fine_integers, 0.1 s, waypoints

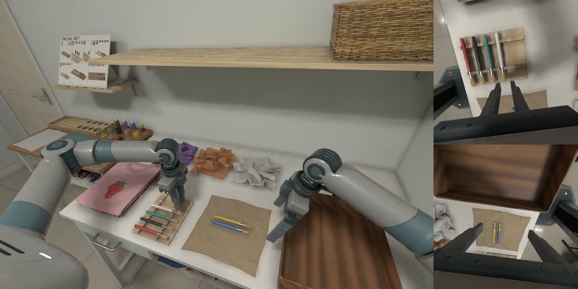R 546 -181 961, 0 35 -94, -100 2 0, 128. L 562 194 889, 0 0 -100, 100 -2 0, 28. Base. Camera 101 -190 1533, 77 33 -54, 36 -93 -7
54634,-18084,96140,-20122,20441,3603,12800,56191,19381,88928,22356,22023,40,2771,0,0,0

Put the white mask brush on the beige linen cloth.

54642,-18066,96143,-20129,20416,3550,12800,55889,24570,87640,22297,22051,-107,2771,-42,1,0
